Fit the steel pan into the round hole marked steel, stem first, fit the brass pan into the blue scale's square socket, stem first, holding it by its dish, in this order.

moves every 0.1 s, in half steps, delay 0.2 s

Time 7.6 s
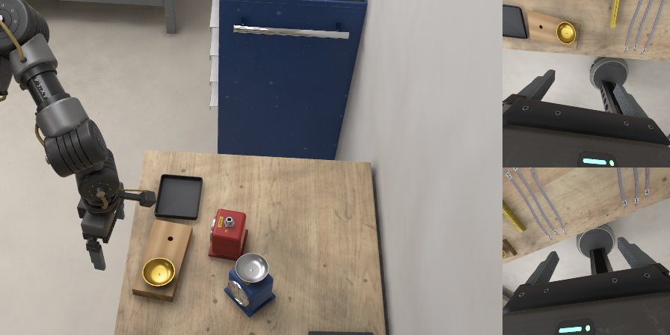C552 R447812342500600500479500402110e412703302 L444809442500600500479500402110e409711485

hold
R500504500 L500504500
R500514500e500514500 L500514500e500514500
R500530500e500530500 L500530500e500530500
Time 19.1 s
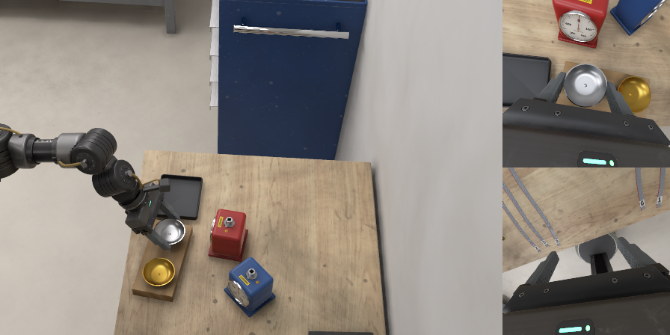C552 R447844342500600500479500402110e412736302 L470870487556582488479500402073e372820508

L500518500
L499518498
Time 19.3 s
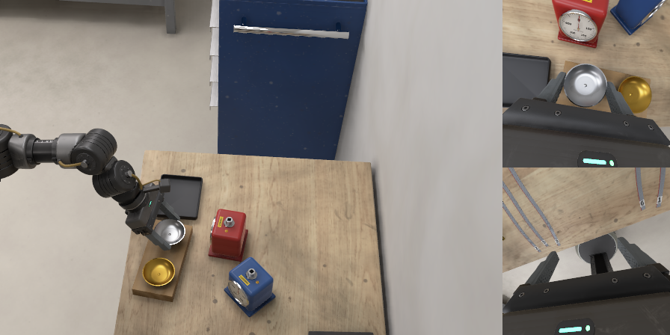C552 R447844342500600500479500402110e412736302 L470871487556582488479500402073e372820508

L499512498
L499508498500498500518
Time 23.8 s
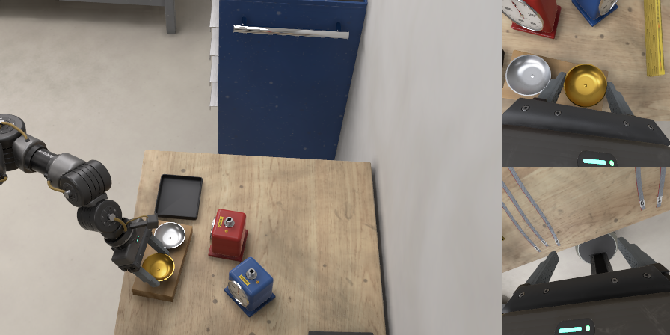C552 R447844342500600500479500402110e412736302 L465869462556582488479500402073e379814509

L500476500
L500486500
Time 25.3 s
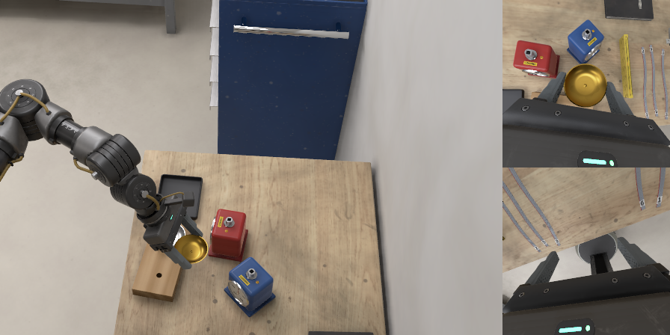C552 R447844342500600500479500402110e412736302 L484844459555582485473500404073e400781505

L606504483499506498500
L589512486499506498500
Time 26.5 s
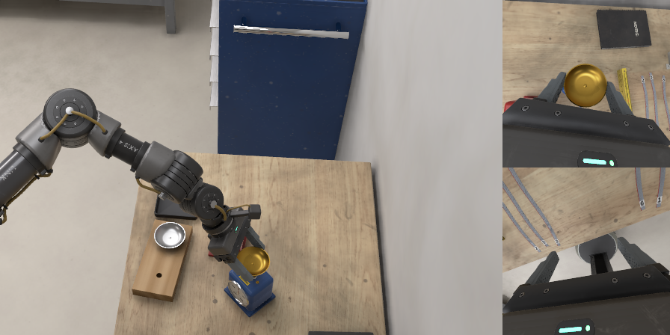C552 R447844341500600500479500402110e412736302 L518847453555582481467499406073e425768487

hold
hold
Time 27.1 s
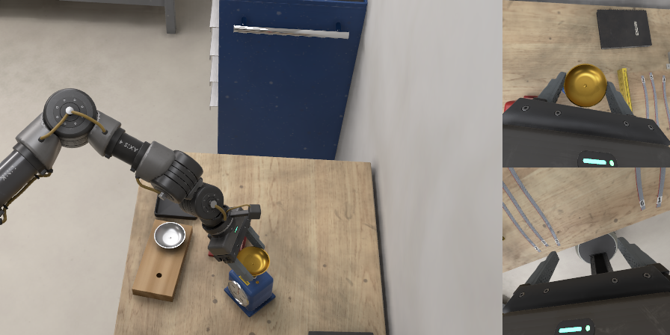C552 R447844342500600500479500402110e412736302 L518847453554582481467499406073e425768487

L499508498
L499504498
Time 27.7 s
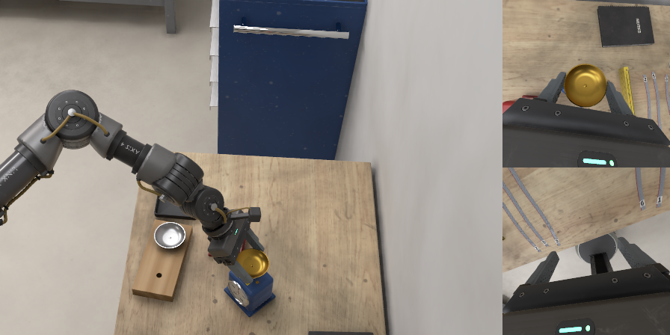C552 R447844342500600500479500402110e412736302 L518849453554582481467499406073e426769486

hold
hold
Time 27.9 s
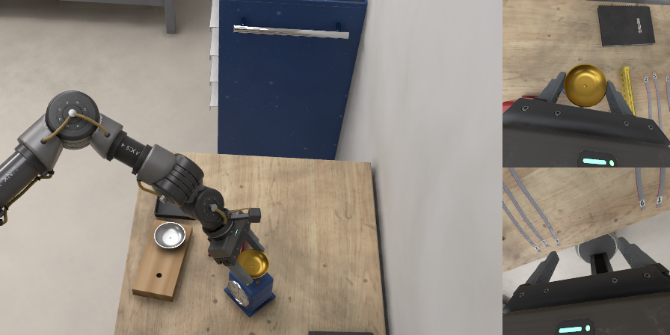C552 R447844342500600500479500402110e412736302 L518850453554582481467500406073e426769486

L498506501
L500514500
L500520500e506500495
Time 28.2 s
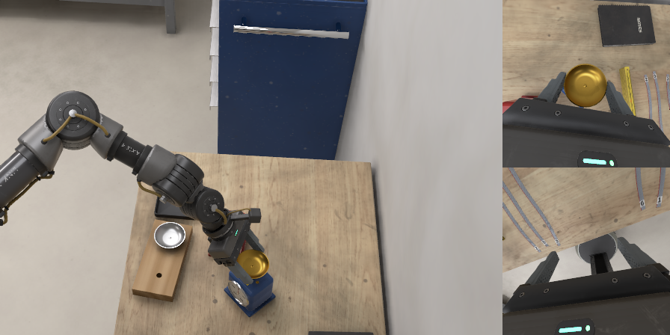C552 R447844342500600500479500402110e412736302 L518850453554582481467500406073e426769486

L499518498e507494492
L499512498
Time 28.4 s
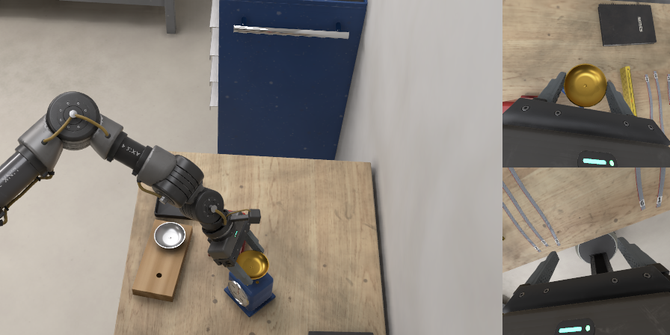C552 R447844342500600500479500402110e412736302 L518852453554582481467500406073e426770486

L500506500500500500519
hold
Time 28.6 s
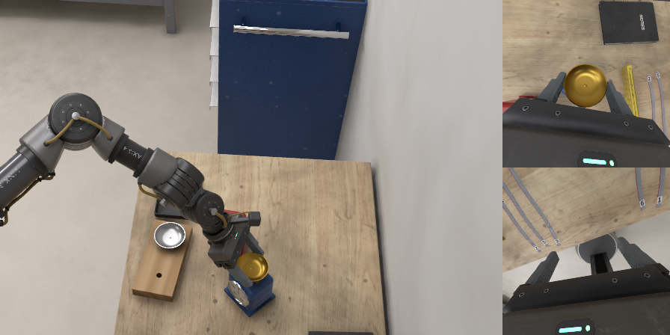C552 R447844342500600500479500402110e412736302 L518853453554582481467499406073e427769485

L500502500
hold
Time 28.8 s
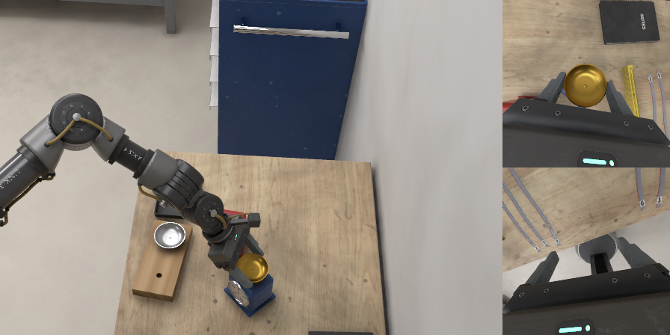C552 R447844342500600500479500402110e412736302 L518855453554582481467500406078e427769485

hold
hold
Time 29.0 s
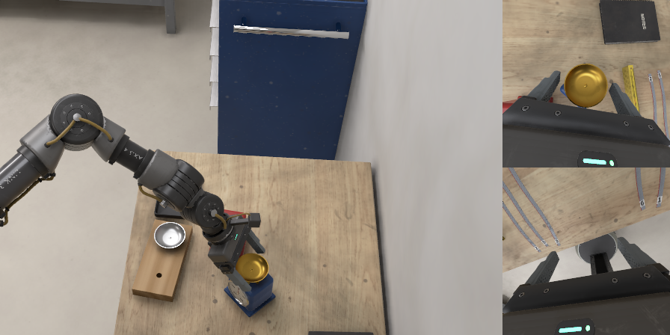C552 R447844342500600500479500402110e412736302 L518855453554582481467500406092e427770485

hold
L500482500
L498462501
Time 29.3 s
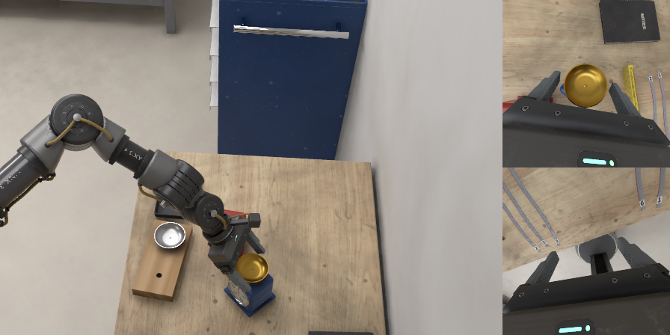C552 R447844342500600500479500402110e412736302 L518855453554582481467500406092e427770485

L494440501
L486426503
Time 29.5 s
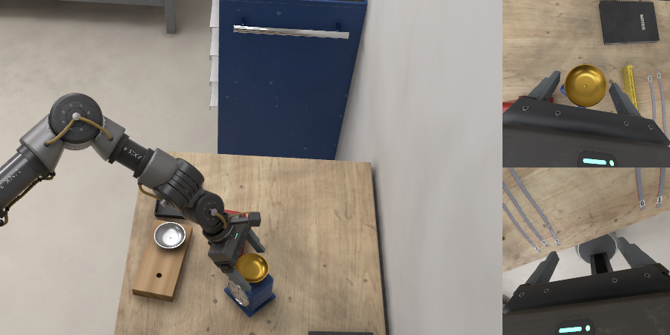C552 R447844342500600500479500402110e412736302 L518853453554582481467499406092e427769485

L472416507
L462414513
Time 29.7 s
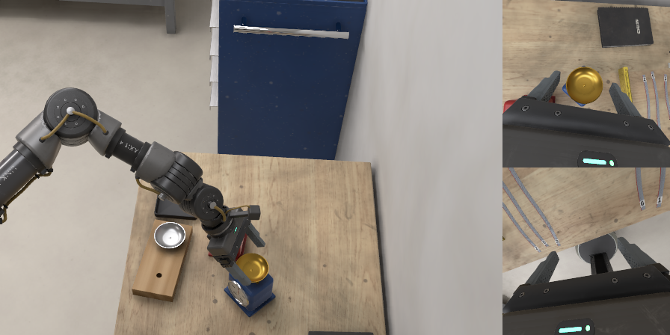C552 R447844342500600500479500402110e412736302 L517846453554582481467500406092e425766486

L462422513
L465432511
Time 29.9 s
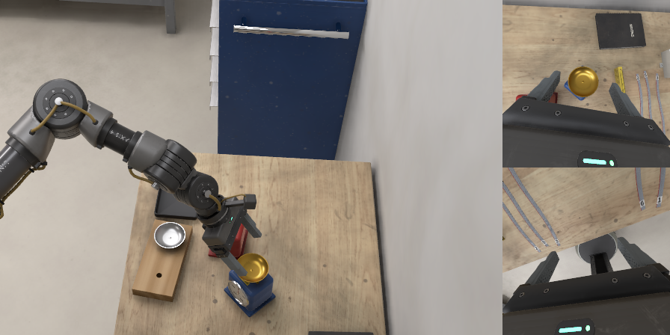C552 R447844341500600500479500402110e412736302 L515839454554582481467500406092e421763488

L475450508
L483468506
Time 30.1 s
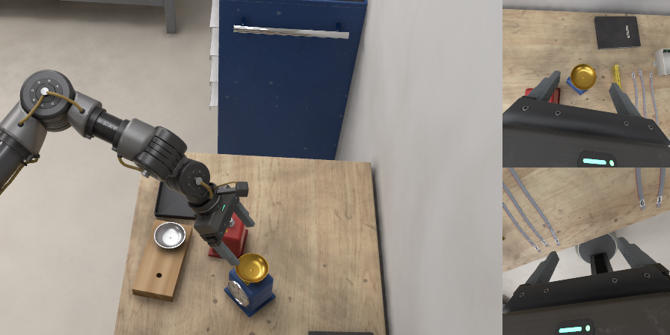C552 R447844342500600500479500402110e412736302 L510829455554582481467499406092e416760490

L492484502
hold
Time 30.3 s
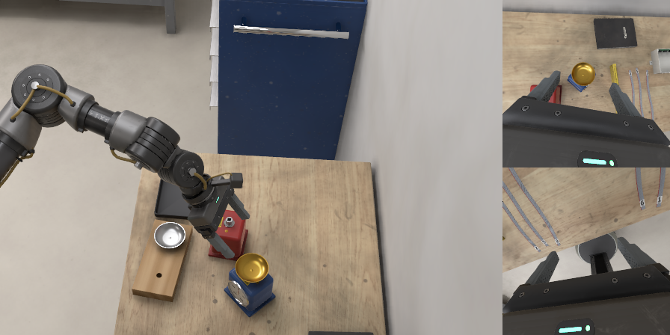C552 R447844342500600500479500402110e412736302 L508825456554582481467500406092e413758492

hold
hold
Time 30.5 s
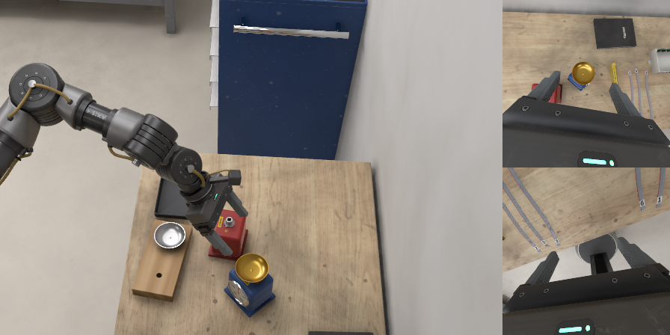C552 R447844342500600500479500402110e412736302 L507823457554582481467500406092e412758492

hold
hold
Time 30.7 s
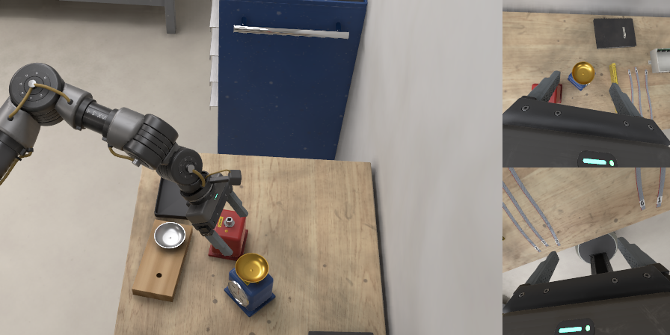C552 R447844342500600500479500402110e412736302 L507823457554582481467500406092e412757492

hold
hold
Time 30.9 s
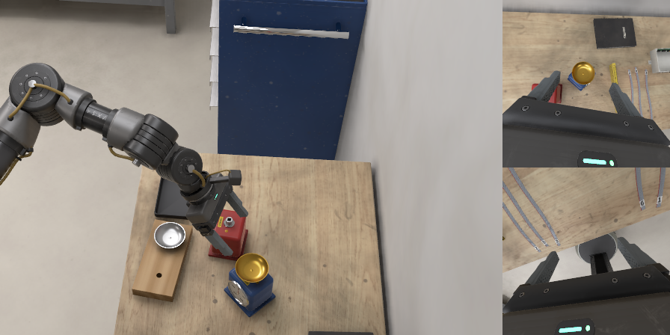C552 R447844342500600500479500402110e412736302 L507823456554582481467500406092e412757492

hold
hold
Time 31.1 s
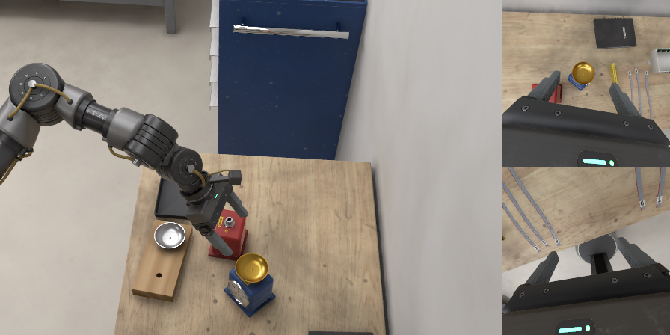C552 R447844342500600500479500402110e412736302 L507823457554582481467500406092e412757492

hold
hold
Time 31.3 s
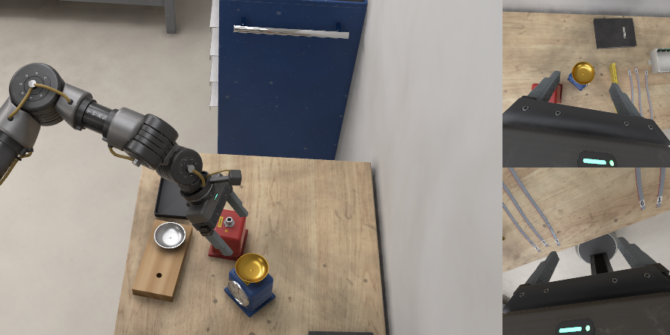C552 R447844342500600500479500402110e412736302 L507823457554582481467500406092e412757492

done
